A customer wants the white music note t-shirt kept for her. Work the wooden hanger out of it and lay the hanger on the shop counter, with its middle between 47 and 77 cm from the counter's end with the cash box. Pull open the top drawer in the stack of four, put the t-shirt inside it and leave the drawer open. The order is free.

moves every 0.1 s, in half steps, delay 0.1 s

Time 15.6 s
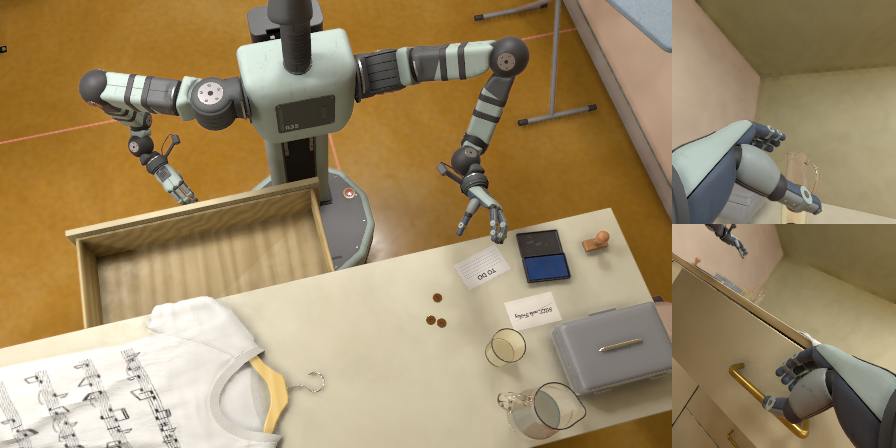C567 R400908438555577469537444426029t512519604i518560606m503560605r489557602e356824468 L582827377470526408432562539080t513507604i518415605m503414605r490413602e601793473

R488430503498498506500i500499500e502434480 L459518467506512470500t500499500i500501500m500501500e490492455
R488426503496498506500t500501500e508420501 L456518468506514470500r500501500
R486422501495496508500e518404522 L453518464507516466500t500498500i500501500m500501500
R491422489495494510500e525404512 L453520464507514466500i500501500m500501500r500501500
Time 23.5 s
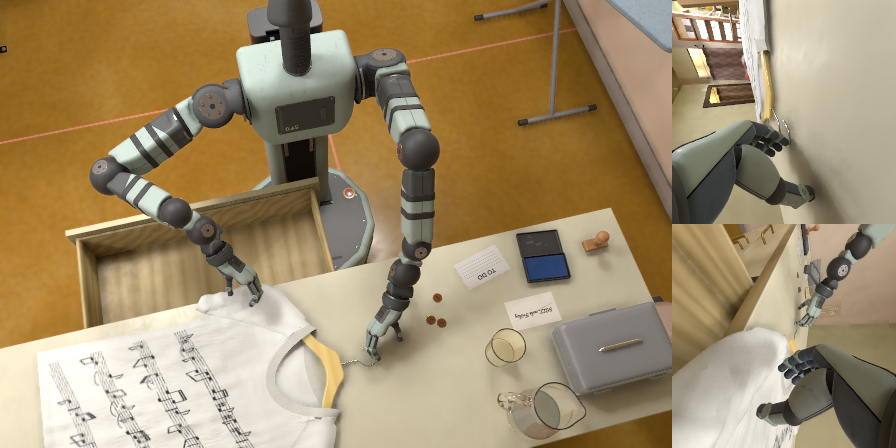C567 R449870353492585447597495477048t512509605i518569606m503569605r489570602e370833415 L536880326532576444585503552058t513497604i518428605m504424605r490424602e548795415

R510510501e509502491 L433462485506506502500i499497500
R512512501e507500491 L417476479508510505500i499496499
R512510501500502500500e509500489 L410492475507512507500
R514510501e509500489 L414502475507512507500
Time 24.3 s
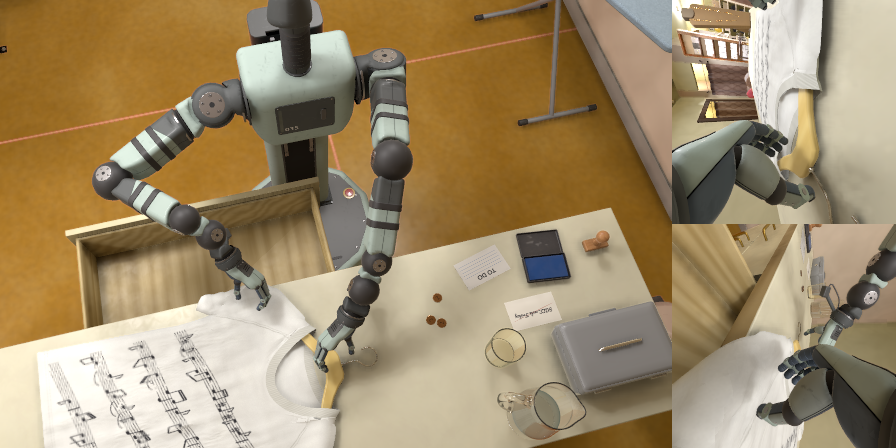C567 R453874353491585448597495476048t512509605i518569606m503569605r489570602e372833412 L504875318520583448591504541060t513497604i518425605m504424605r490424602e534801411

L496498502
hold
hold
R500514502 L500512502
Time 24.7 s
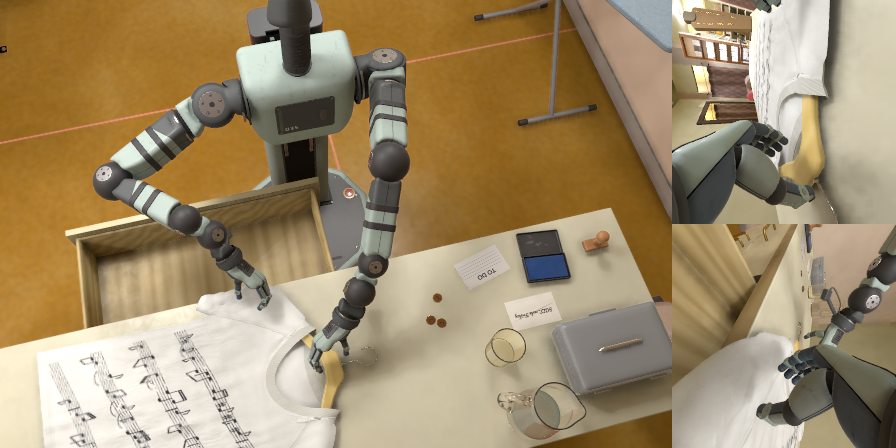C567 R453875353491585448597495476048t512509605i518569606m503569605r489570602e372834411 L503875317519584449592504540060t513497604i518425605m504424605r490424602e533803411

R500528500 L498524502
R500530500 L498526502
R502522502 L500520504
R502518504 L502518504
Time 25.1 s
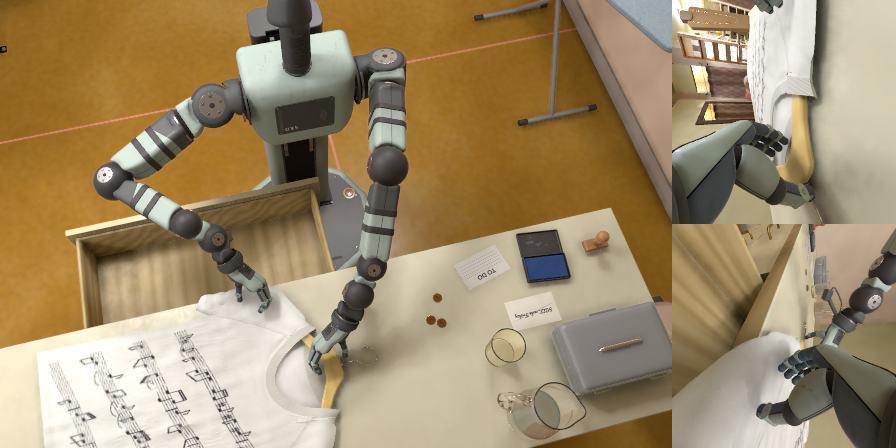C567 R453880352491585448597495476048t512509605i518569606m503569605r489570602e372835412 L502880317519584449592504540060t513497604i518425605m504424605r490424602e532806410

R502516504 L502516504
R500510502 L502510504
L502508504
hold
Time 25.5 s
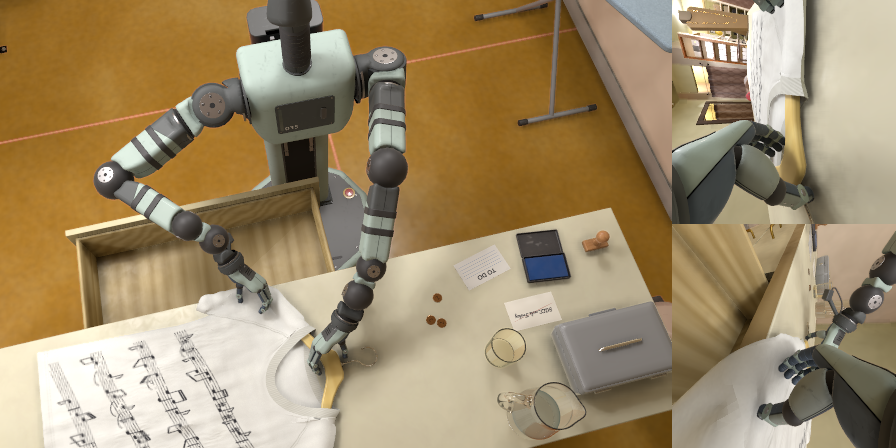C567 R453883353491585447597495476048t512509605i517570606m503569605r489570602e372836413 L502882317519583448591505540060t511497604i517425605m504424605r490424602e532808410

Lt502499501
Rt502500499 Lt503499501i501499501
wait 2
Rt502501500m500499500r500499500 Lt503500500i501500500m500501500r500501500
R502504500t501505501i500496500m500495500r500495500 Lt502497500i501503500m500505500r500505500
Rt501506501i500495500
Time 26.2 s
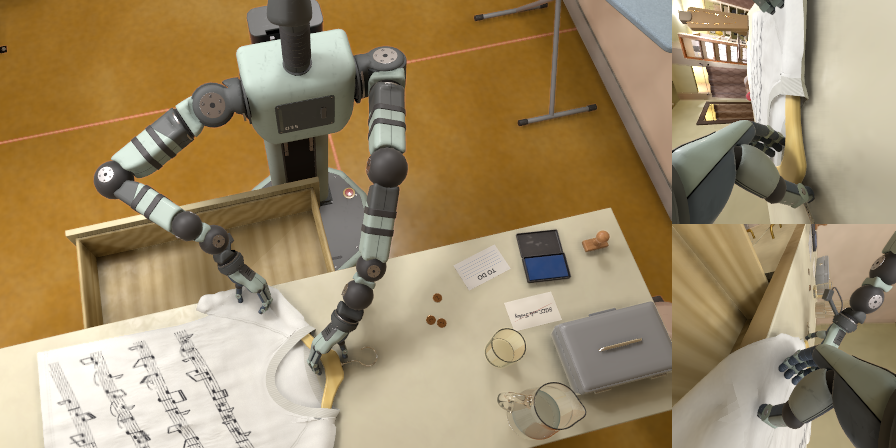C567 R453883353491585447597495476047t512509604i517570605m503569605r489569602e372836413 L502882317519583448592505540060t511497605i517425606m504425605r490424602e532808410

R500506500m500495500r500495500 L504506504t501496500i500504500m500505500r500505500
Rt501505500i500495500m500495500r500495500 Lt501496500m500505500r500505500
Rt501504500i500495500m500495500r500495500 Lt502496500m500505500r500505500
Rt501505500i501495500m500495500r500495500 L502506502t502495500i501504500m500505500r500505500
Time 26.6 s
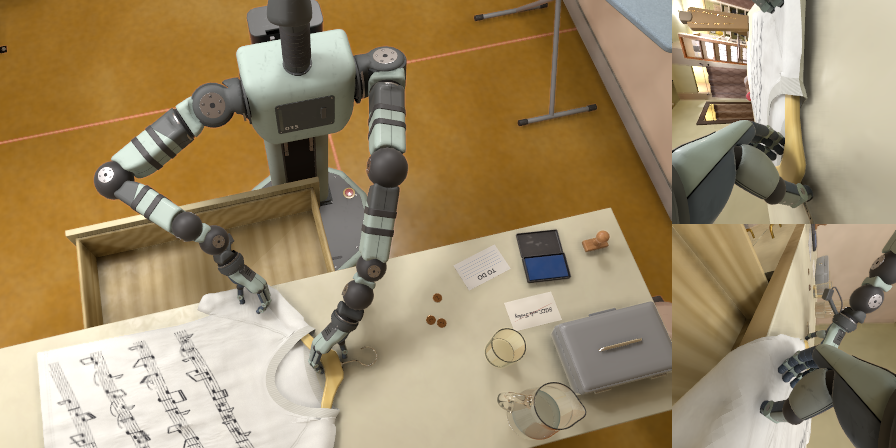C567 R453883352491584447597495476037t511514605i517566606m503562605r489562602e372836413 L502882317518583448592505540054t511496604i517426605m504432605r490431602e532808410

Ri501494500m500495500r500495500 Lt502495500m500505500r500505500
Rt502505500m500495500r500495500 Lt502495500i501505500m500499500r500505500
Rt501506500i501494500m500495500r500495500 Lt502495500r500505500
Ri501494500m500495500r500495500 Lt502495500i501505500m500498500r499505500
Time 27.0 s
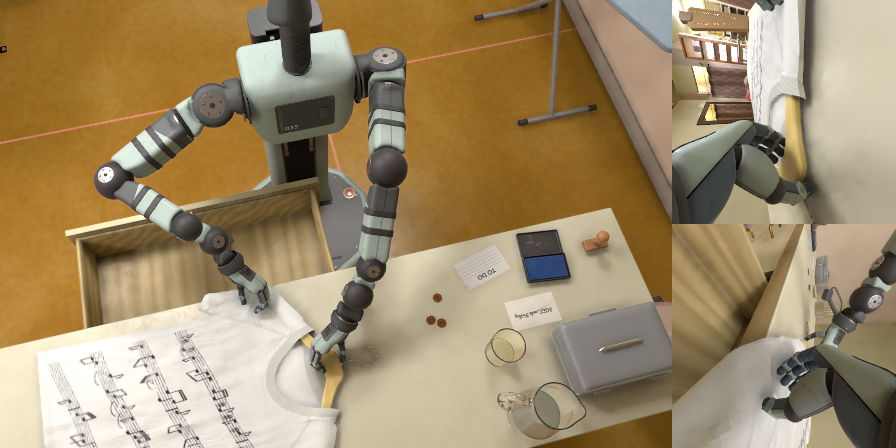C567 R453883352492584447597494476029t511518605i517563606m503556605r489556602e372836413 L502882317518583448592505540049t511492604i517427605m504434605r490437602e532808410

Rt501506500i501493500m500495500r500495500 Lt502494500i501505500r499505500
R498508502t501506500i500492500m500495500r500495500 Li501505500r500505500
Rt501506500i500494499m500495500r500495500 Lt502495500i501505500r500505500
Rt501506500i501497499m500495500r500495500 Lt501495500i501505500r500505500
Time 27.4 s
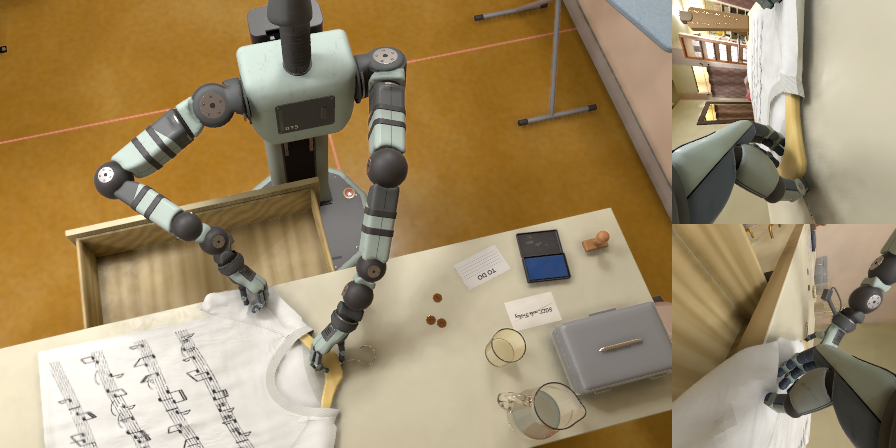C567 R453882352492584447597494476018t512524605i517560606m503550605r489550602e372836413 L502882317518583448592505540045t511488604i517429605m504432605r489444602e532808410

Rt501506500m500495500r500495500 Lt501495500i501505500r500505500
Rt501507500m500494500r500495500 L504508504t501495500r500505500
Rt501507500i501498500m500494500r500495500 Lt501500500i501505500r500505500
Rt501508499m500494499r500495500 Lr500505500
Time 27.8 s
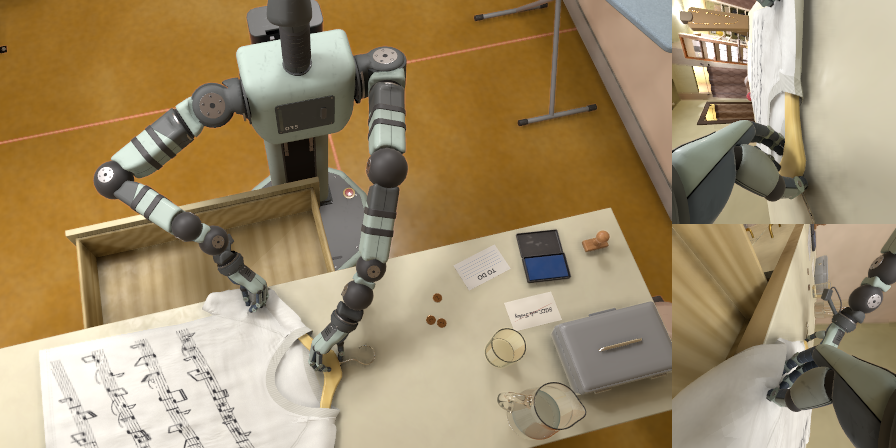C567 R453883352492584447597494476009t512530605i517560606m503543606r489544602e372836413 L502882317518583448592505540042t511486604i517430605m504432605r489450602e532808410

Rt501509499m500495499r500495500 Lr500505500
Rt501509499 Li501505500r500505500
Rt502516494i500491498m501495497r500503500 Lt502497500i501502500r500500501
Rt504530486i500481495m502489494r500503500 Lt503482497i500510500m500506499r500482500
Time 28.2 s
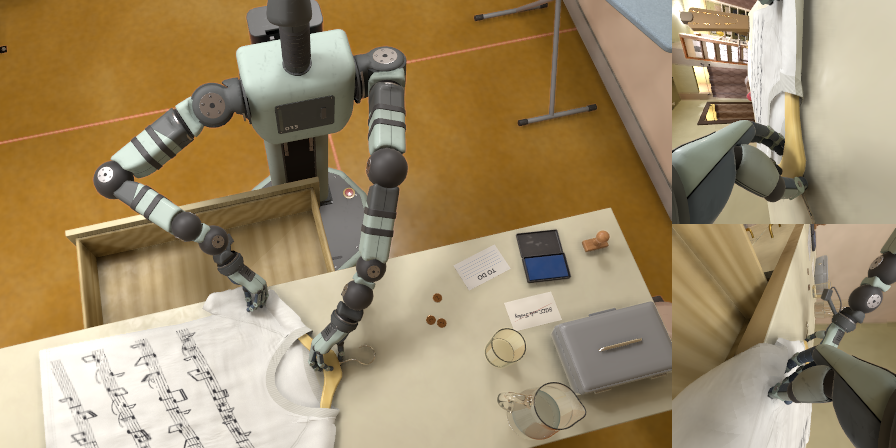C567 R453883352492584447597494476005t512533606i517561606m503542607r489539602e372836413 L501882317518583448592505540043t511486604i517430605m504432606r489456602e532808410

Rt506541475i500475491m502485491r500502500 Lt504469491i500518498m500510498
Rt504536478 Lt505464487i500524496m500513497
Rt504533479 Lt504467487i500524495
Lt505466486i500526494m500516496r501500500
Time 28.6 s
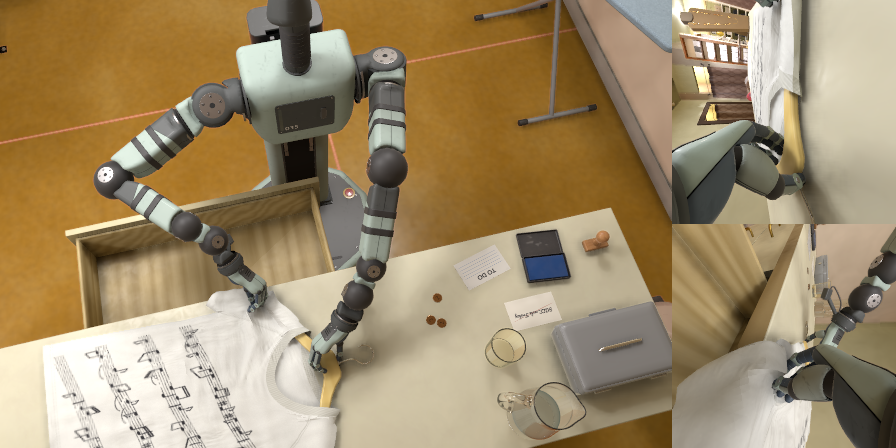C567 R453882352492584447597494476000t515543604i519555605m503540606r489541602e372836413 L501882317518583448592505540038t511481604i517430605m504432606r489438602e532808410

Lr500501500
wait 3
R494502520506496502500 L508502505
R487496535510492503500 L512498505502502500500
R481492541510488503500 L514494505502506500500
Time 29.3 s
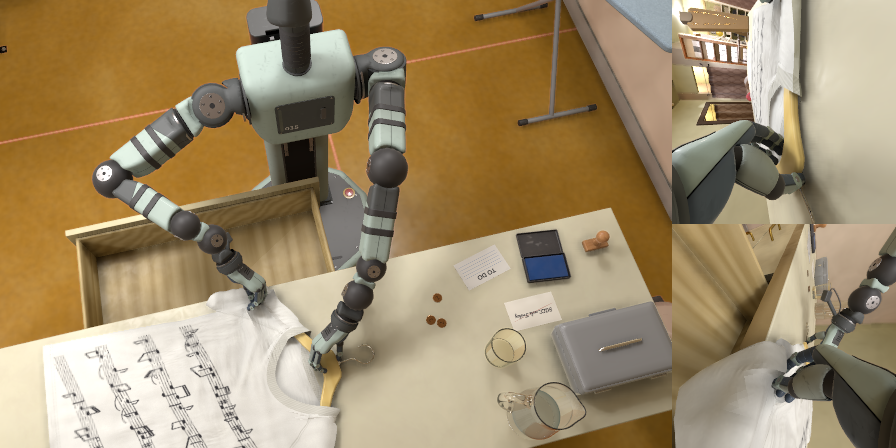C567 R452882354492585449597495477000t516543603i519556605m503539606r489541602e371835413 L502882317518584448592505540037t511481604i516431605m503432605r489438602e532808410

R481488543508488503500 L513488507500508500500
R481486541508488501500m502488493 L515486509498508500500t503469488i501523495m500514496
R481488539510490501500 L515486509500508500500t503468487i501524495
R483490535510490501500 L517488507500510500500t503466486i501525495m500515496
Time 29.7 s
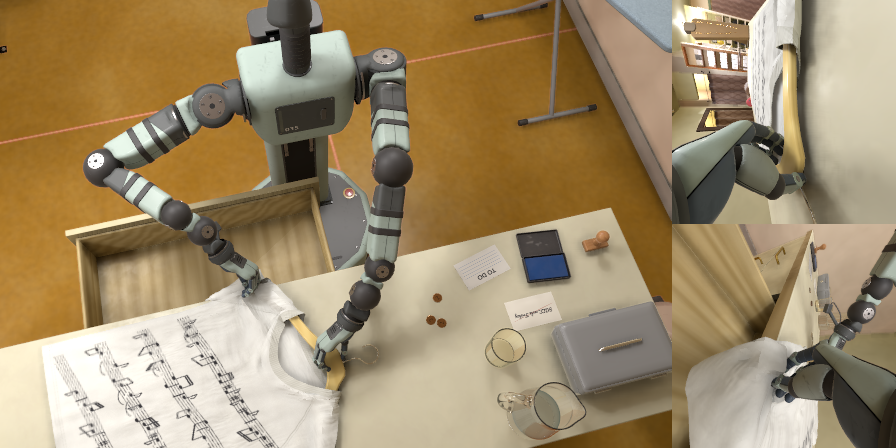C567 R448880362496589454599497485000t516544603i520556605m503539605r489541602e367830419 L505880318515584447594505534038t512482604i517431605m503432605r489438602e535807410

R483492533508488501500 L517492507500512500500
R483496533508488501500 L519496508500510500500
R481498535510488501500 L517496507500510500500
R481498535510488501500 L515496507500508502500
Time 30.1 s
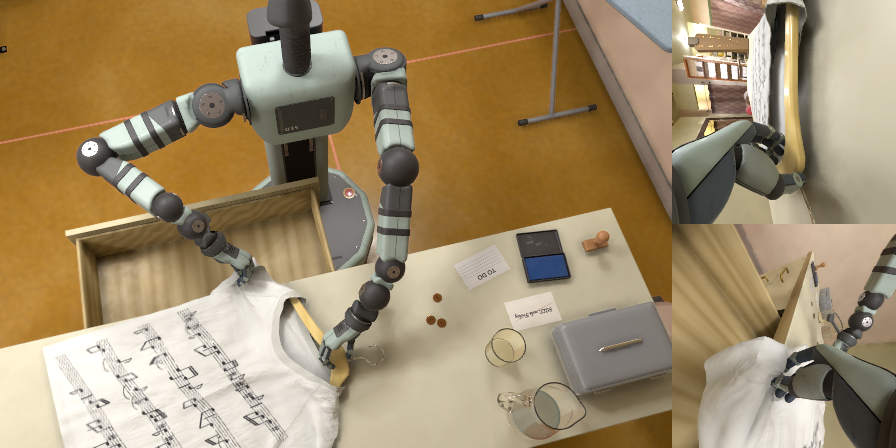C567 R444879369499591459600498493000t516544603i520557605m503538605r489541602e363826424 L508879319511584447596504527037t512481604i519431605m503432605r489438602e538807410

R481498535510488501500 L514498505500506502500
R481498533508490501500t504524483m500497498 L512498505498506500500
R484498529508490501500t505522484 L510496505
R490498519 L508496503500502500500
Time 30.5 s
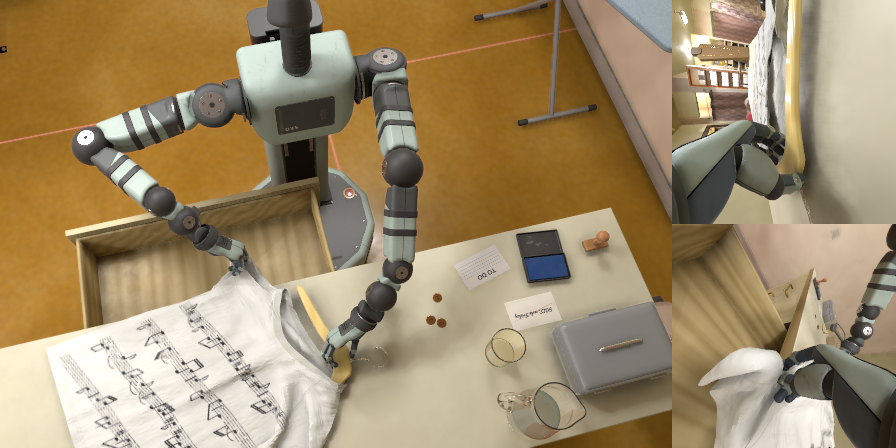C567 R440879376503594465600498501000t512552600i521558606m504530601r489541602e361823429 L509879320508584446598505521037t510481604i519431606m504432605r489438602e541808410

hold
hold
hold
hold
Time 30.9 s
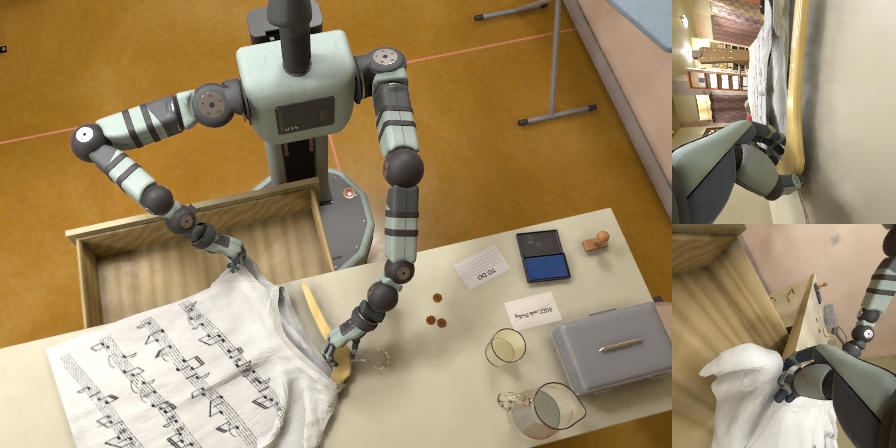C567 R439879377503594467600498503000t512552600i521558606m504530601r489541602e360822430 L510879320507584446598505520037t509481604i520431606m504431605r489438602e541808410

L504498502t507466486i497524494m500516496
hold
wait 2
Lt508466486
hold
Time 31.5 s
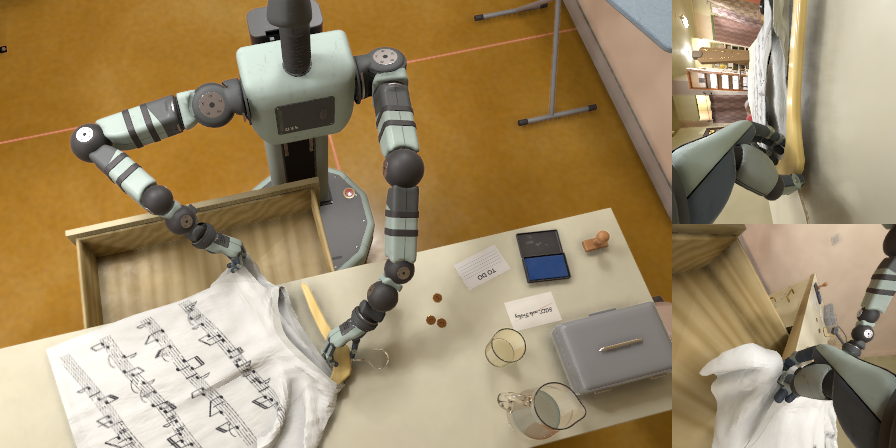C567 R439879377503594467600498503000t512552600i521558606m504530601r489541602e360822430 L509879320507584446598505520037t509481604i518431605m504431605r489438602e541808410

hold
hold
hold
hold
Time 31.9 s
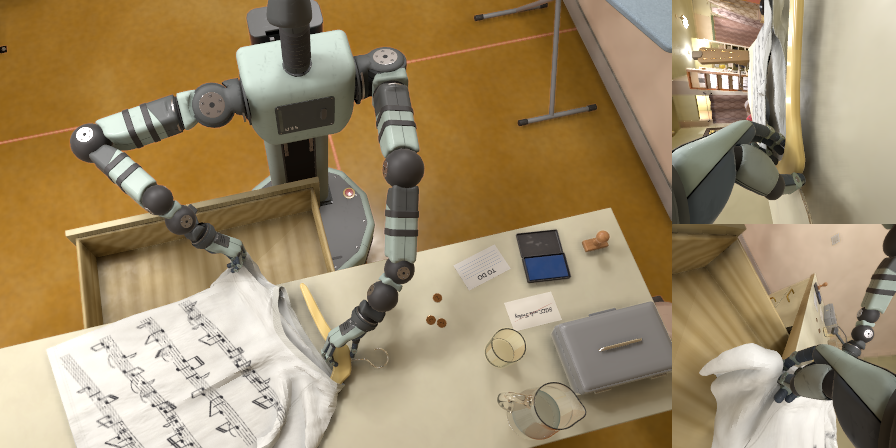C567 R439879377503594467600498503000t512552600i521558606m504530601r489541602e360822430 L509879320507584446598505520037t511481604i518431605m505432605r489438602e541808410

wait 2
R497500492498504500500 L515494511500504500500
R494498479494508502500 L528492524500512500500
R489496465490512501500 L541490537500522500500
R488496453488514501500 L548488548500528502500
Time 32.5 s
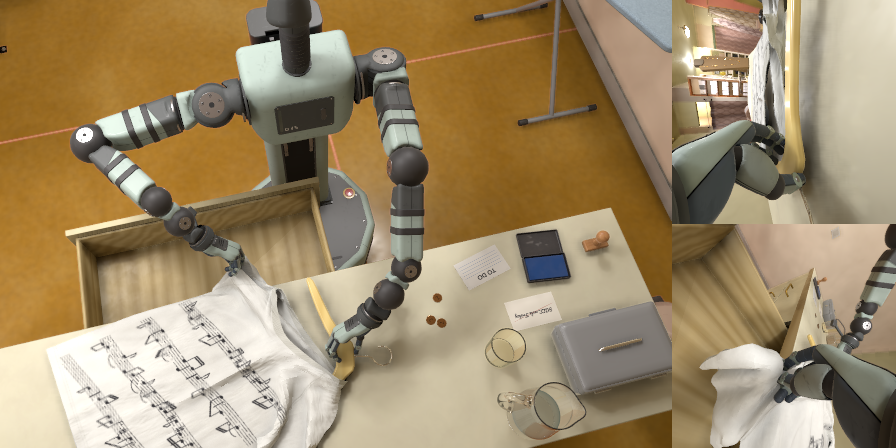C567 R438879374502593464600498499000t512552600i521558606m504530601r489541602e360822430 L513878323503584446599504513037t511481604i518431605m504432605r489438602e544807411

R484494445486516501500 L554486553500532502500
R483494442486518501500 L554486553500532500500
R478494444486518501500 L552488552500528500500
R476496446488516501500 L552490552500524500500
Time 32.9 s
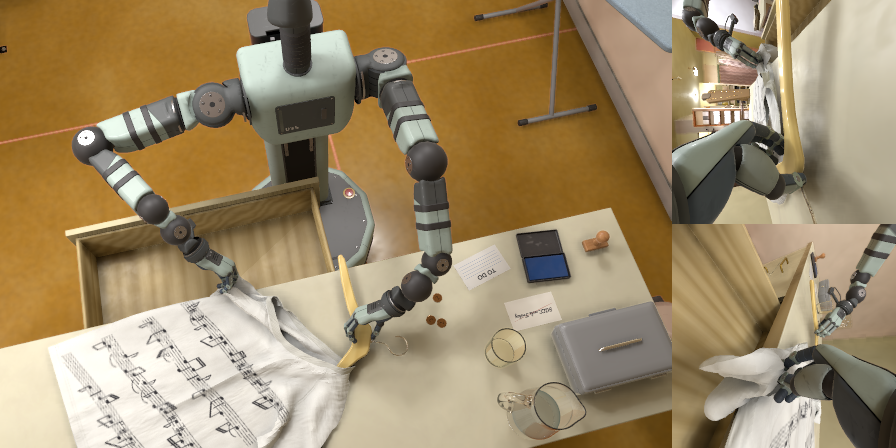C567 R434878361496590456599498487000t512552600i521558606m504530601r489541602e361823429 L523876333490584446599505489037t512482604i517431605m504432605r489438602e553806413

R474496452490514501500 L552492552500520500500
R471496456492510501500 L554494551500518500500
R469496463494508502500 L554496549502514502500m500514497
R469496467494506500500 L556498549502510502500
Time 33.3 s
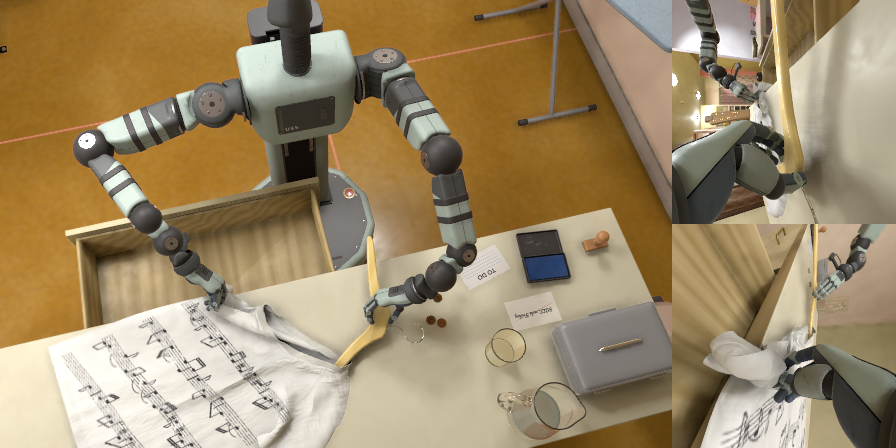C567 R427877350491586450598498478000t512552600i522558606m504530601r489541602e362824427 L535874343482584448597505475037t513482604i517431605m504433605r489438602e562804417

R466498471 L556498549500510500500
R464498475 L555498543500508500500
R470498479 L547500518500498500500
R475498486 L537506489500486500500
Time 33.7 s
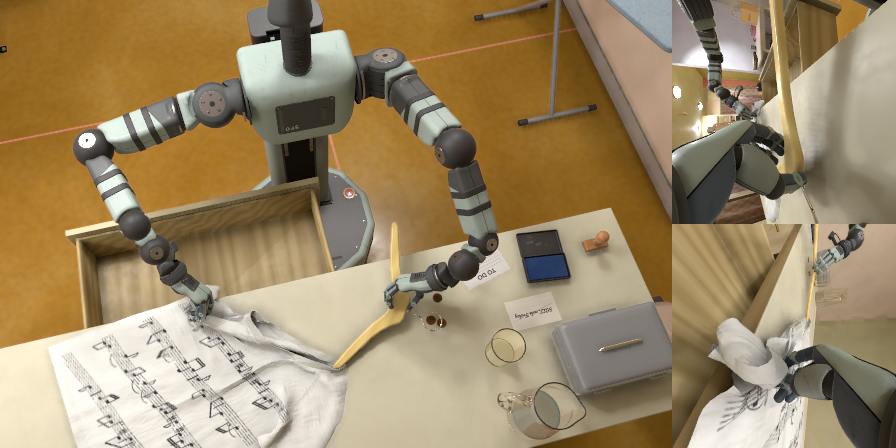C567 R420877344491585449597497477000t512552599i522558606m504530601r489541602e362823427 L546874352479584450595505469037t513482604i517431605m504433605r489438602e569803421

R487498493 L516506453500474500500
R494498498500502502500 L496508429500466500500
L482506424500466498500
L483506432500468498500
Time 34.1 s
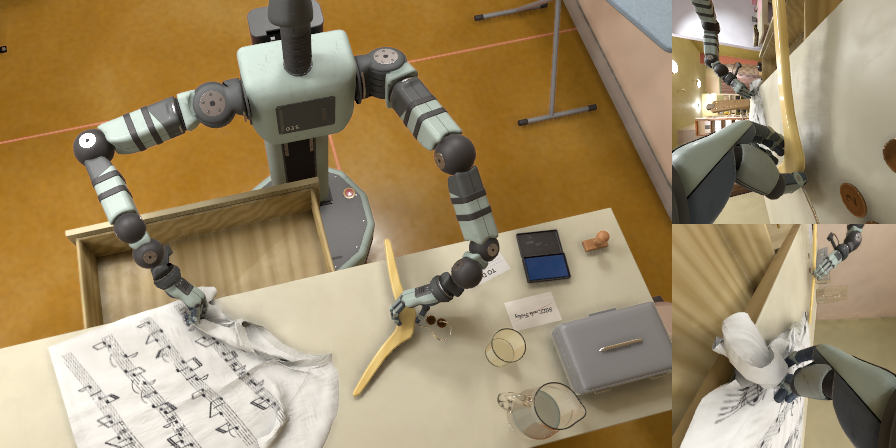C567 R417877342490585449597497476000t512552599i522558606m504530601r489541602e362823427 L549876340489584447599505488037t514482604i517431605m503433605r489438602e570808420

R502498504 L488510453500478500500t502465485m500512497
L494518475500488500500
L501522492498494500500
L500522500
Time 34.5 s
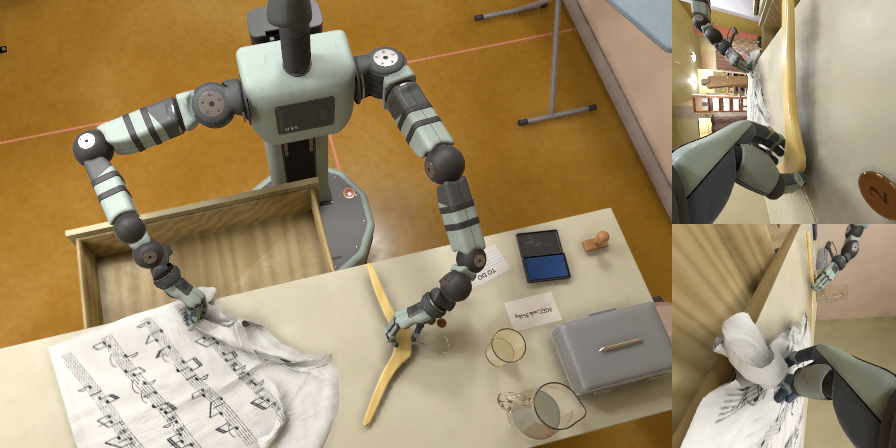C567 R417877342490585449597497476000t512552599i522558606m504530601r489541602e362823427 L547880331497584446600505502037t513482604i517431605m503433605r489438602e565814417

L500514504
hold
L500502506502500500500
hold
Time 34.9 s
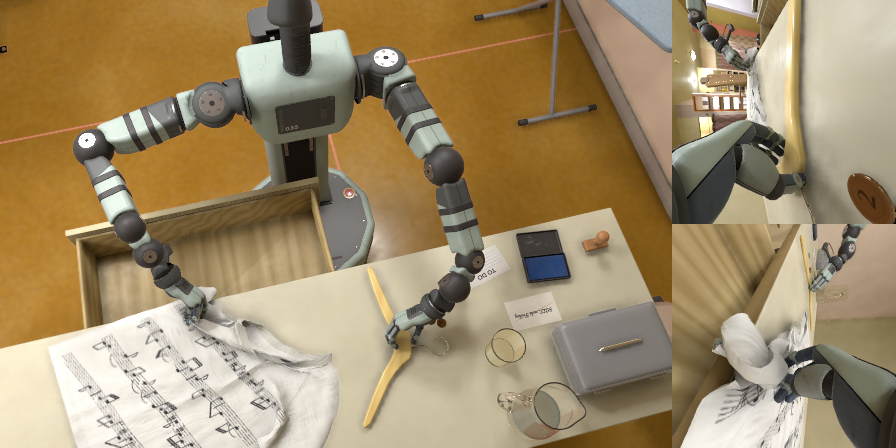C567 R417877342490585449597497476000t512552599i522558606m504530601r489541602e362823427 L547882330497583445600505503037t512482604i516431605m503433605r489438602e565816416

L502498504500500500500
Lt503465486m501513498
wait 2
R500476502498500494500 Lt502470489i500521496m501511498
R498448500497500488500 L500500504t500487497i500509499m501505499
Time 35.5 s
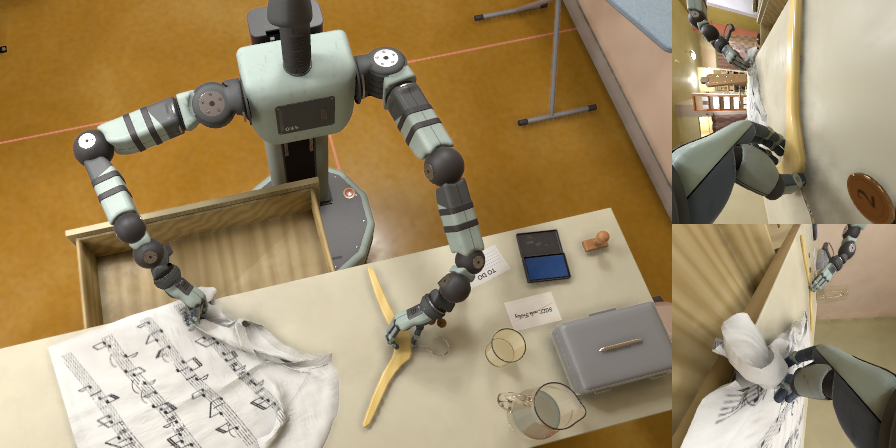C567 R417877342490585449597497476000t512552599i522558606m504530601r489541602e362823427 L547882330497583445600505503037t512482604i516431605m503433605r489438602e565816416

R496420498493500483500 Lt500501500i500499500m499500500
R494402496494500479500 Lm500499500r500499500
R495390494494498475500 Li500499500r500498500
R495386494492498475500 L500496504t501500500i500499500m500498500
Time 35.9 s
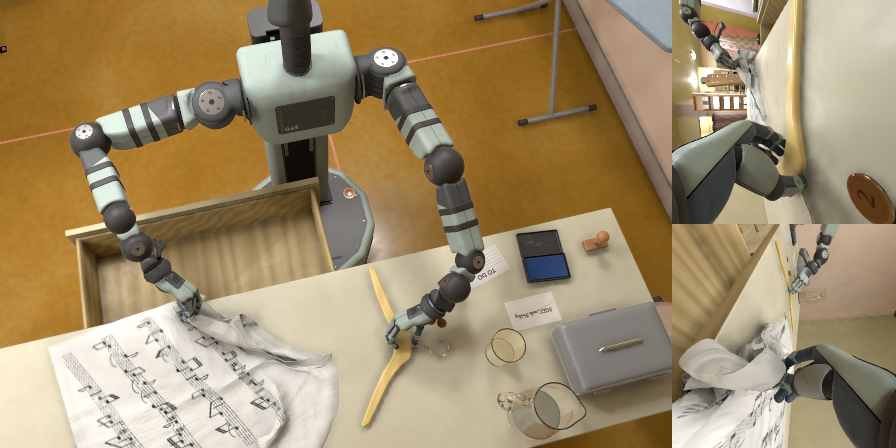C567 R417862341500584446596485476000t512552599i522558606m504530601r489541602e360820431 L547882330497583445600505503041t511484604i516430605m503432605r489438602e565816416

R494386496492500475500 L500480504t501501500i500498500m500497500r500497500
R494388498494500475500 L500458504t500503499i500496500m500495500r500496500
R494386500494500475500 L503432512500498500500t500509499i500493500m500493500r500491500
R494388500492500475500 L510414523500496502500t501507500i501497500m500497500r500495500
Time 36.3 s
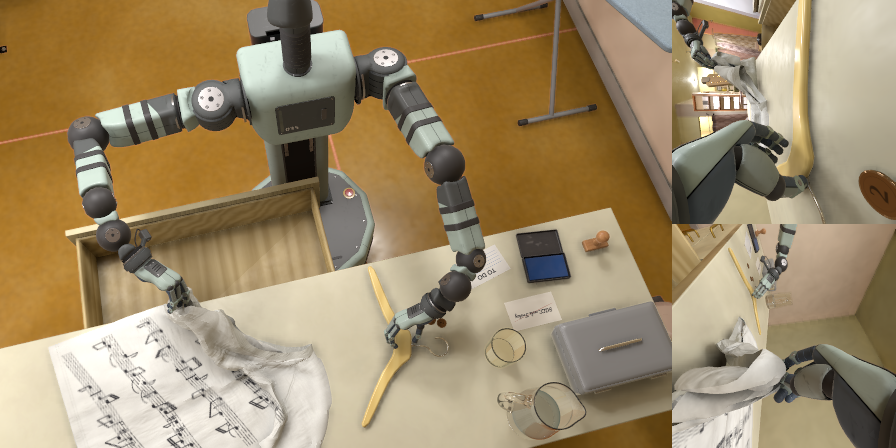C567 R416837339516580442591466478000t512552599i522558606m504530601r489541602e359818433 L547878330497584445600505503045t512486604i516428605m503429605r489435602e565813417

R494388502492500475500 L521414544500490502500t501507500i501496500m500496500r500494500
R494388504492500477500 L531424563500484502500t501504501i501497500m501497500r500496500
R494386505492500477500 L538430573500480504500t500504500i500496500m501497500r500495500
R494386505492500477500 L538434577500480504500t500503500i500498500
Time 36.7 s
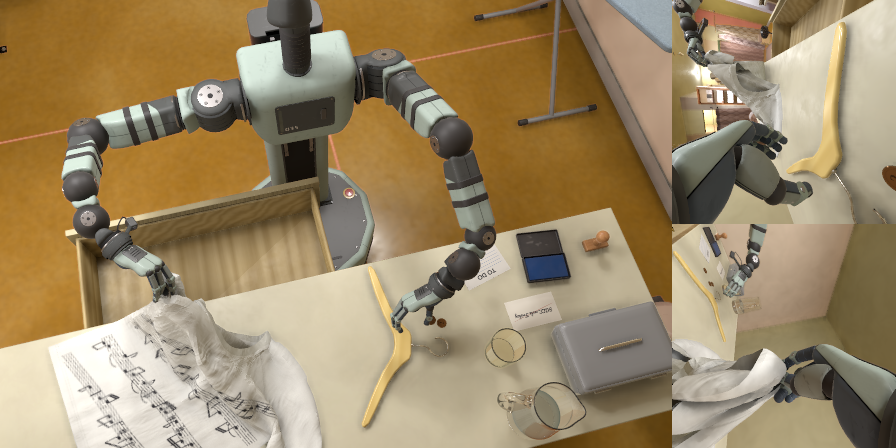C567 R414813338529572438584449480000t512553599i522557606m504530601r489541602e360817431 L551860338501583445599506510059t513494604i517422605m503423605r489427602e566791423

R493388507492498477500e514482477 L538436575500480504500t500503500m500498500r500497500
R493390509492498477500e512476481 L538436575502480502500t500503500i500499500r500497500
R491388513492500477500e512476481 L540438575502480502500t500503500
R488390521492500477500e514476479 L538436575500482504500t500503500i500499500m500499500r500497500
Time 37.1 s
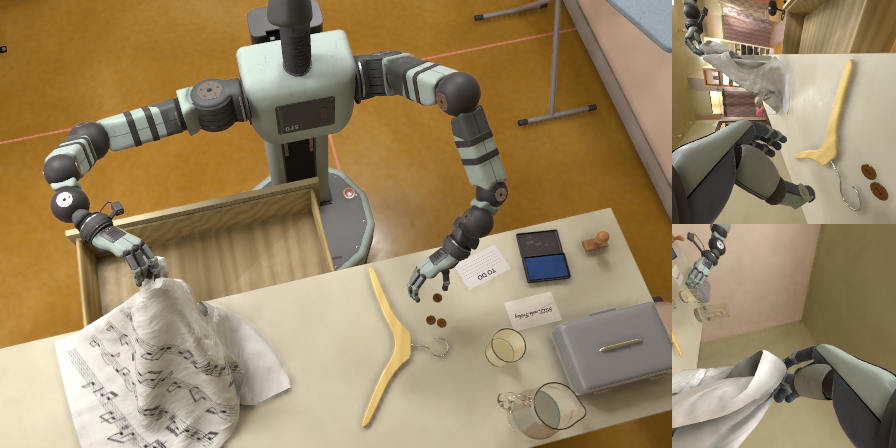C567 R413789339542562434574434484000t512553599i522557606m504530601r489541602e362813426 L559846354507583445596508525065t513498604i517419605m504421605r489423602e566772438

R486390529492498477500e511474487 L536438573500482504500
R483394537492498477500e509474493 L535444569500482502500t500502500r500498500
R478398544492500477500 L528456554500486502500m500499500
R478402550492498477500 L519468538500490502500t500501500i500501500
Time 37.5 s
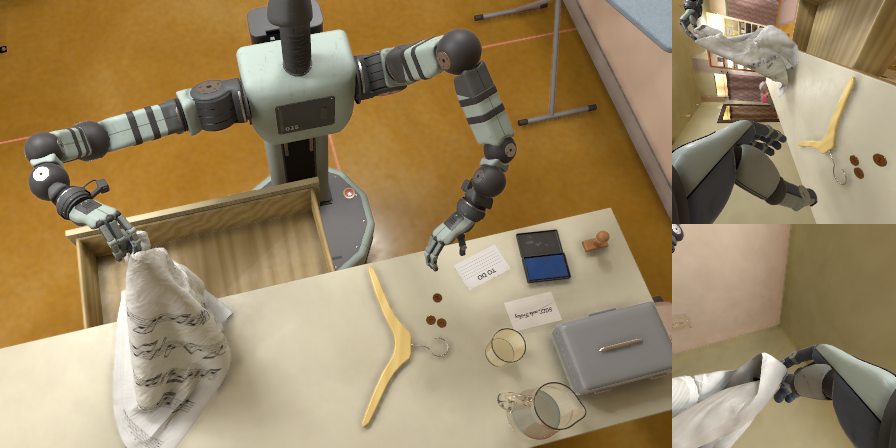C567 R410765344552551431562422489000t512553599i522557605m504530601r489541602e365808423 L568833369513583446592510539069t512501604i517418605m504420605r489420602e565760455

R475406556494498477500 L513484519
R473412562494498477500
R472416568492498479500 L502500502
R470418574492496479500
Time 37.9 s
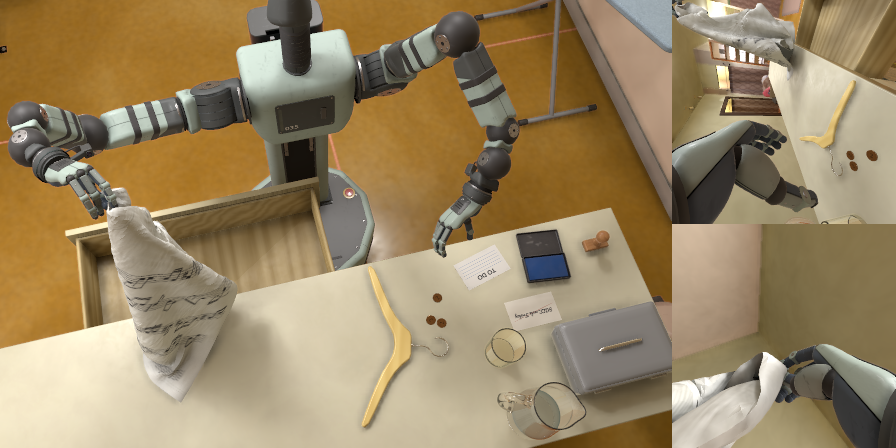C567 R404745356560537430547412494000t512553599i522557605m504530601r489541602e365803424 L570829374515583447590511543070t512502604i517419605m504420605r489420602e564757460

R470422578494496479500e496478520
R472430576493496481500
R482456551
R497484518498500496500
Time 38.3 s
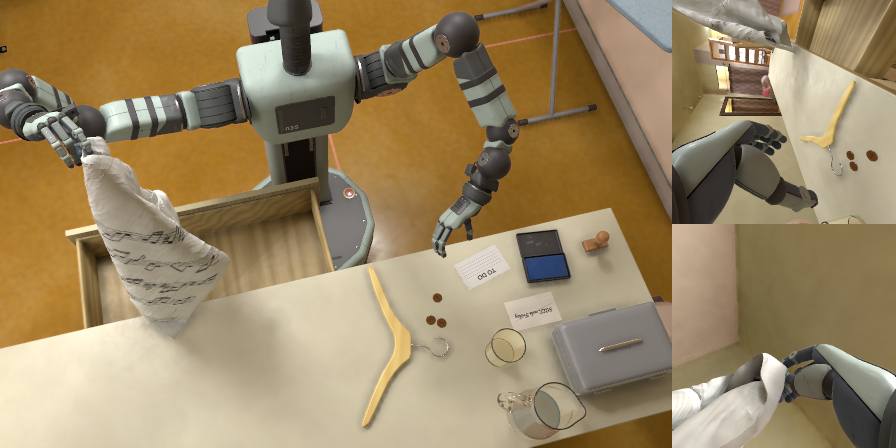C567 R398728371567524430534406500000t512553599i522557605m504530601r489541602e365798428 L570829374515583447590511543070t512502604i517420605m504420605r489420602e564757460

hold
hold
hold
hold
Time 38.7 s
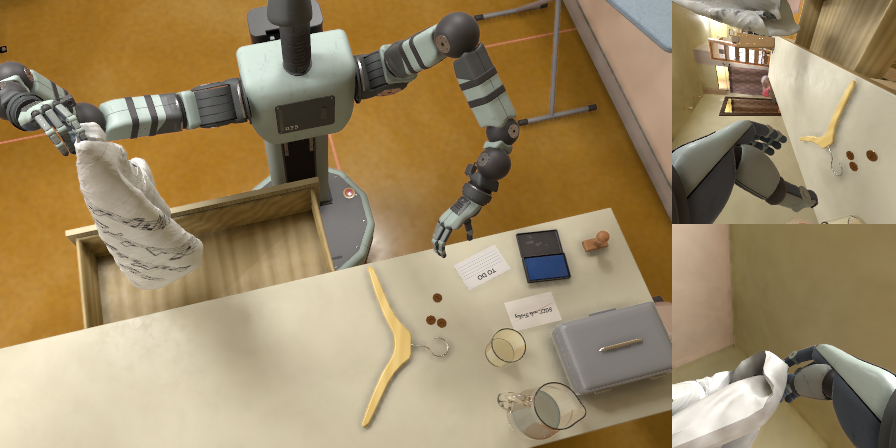C567 R397726372567523430532405500000t512553599i522557605m504530601r489541602e365798428 L570829374515583447590511543070t512502604i517420605m504420605r489420602e564757460

R501496508
R501496508 L502498506
hold
R504498504
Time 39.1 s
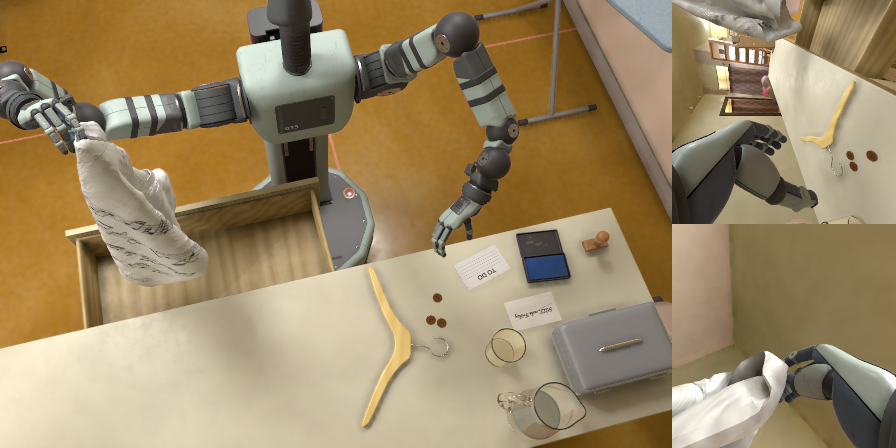C567 R397726373567522429532405500000t512553599i522557605m504530601r489541602e365798429 L570829375515583447590511543070t512502604i517420605m504420605r489420602e564757461

hold
hold
hold
hold
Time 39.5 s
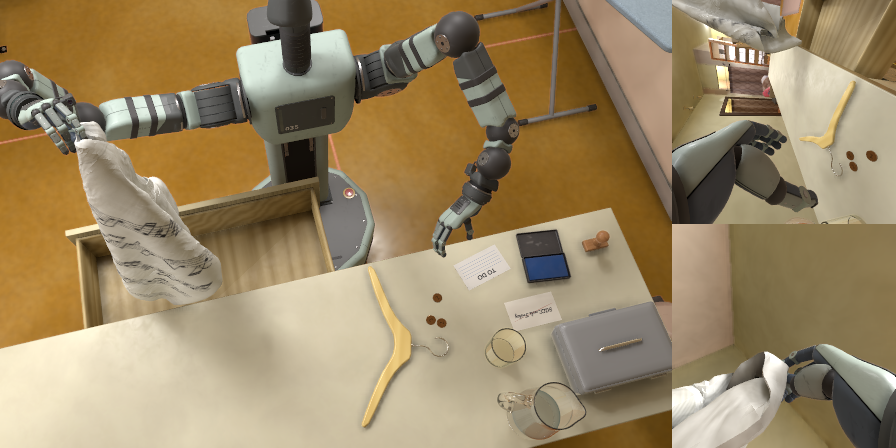C567 R397726373567523430532405500000t512553599i522557605m504530601r489541602e365798429 L570829374515583447590511543070t512502604i517420605m504420605r489420602e564757461

hold
hold
hold
hold
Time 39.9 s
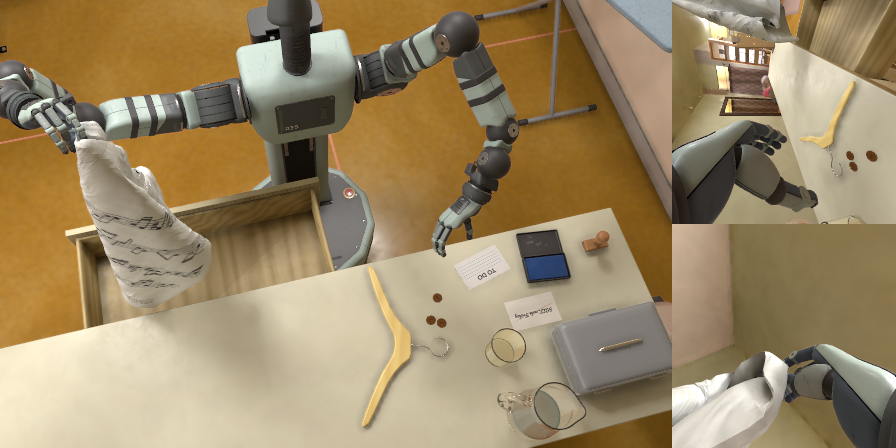C567 R397726373567523430532405500000t512553599i522557605m504530601r489541602e365798429 L570829375515583447590511542070t512502604i517420605m504420605r489420602e564757461

hold
hold
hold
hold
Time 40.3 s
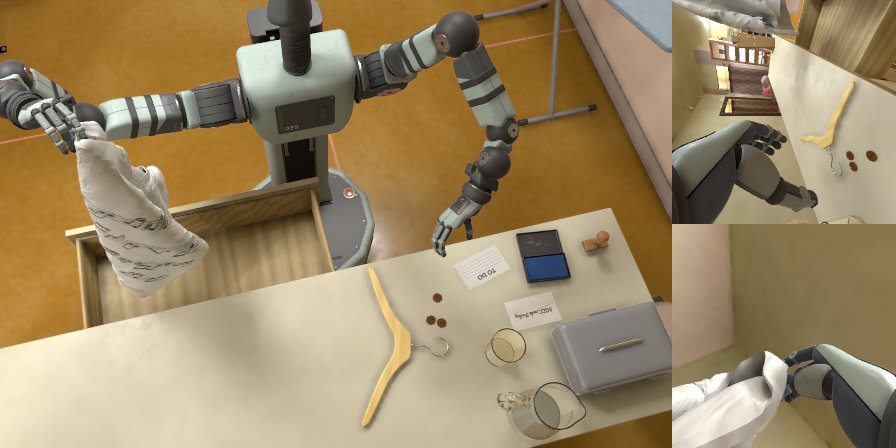C567 R397726373567523430532405500000t512553599i522557605m504530601r489541602e365798429 L570829374515583447590511542070t512502604i517420605m504420605r489420602e564757461

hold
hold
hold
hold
